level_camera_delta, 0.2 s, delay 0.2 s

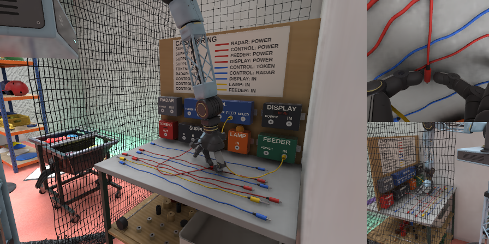R 133 385 795, 11 99 11, -37 -6 93, 19, tips 0 -22 156, 30 125 157, 0 20 161, -30 124 157. Base. Camera 390, 0 22 98, 100 0 0

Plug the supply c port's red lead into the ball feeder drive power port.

R500503501501500500495t500503502i500501500m500496499r500501500 B500500500
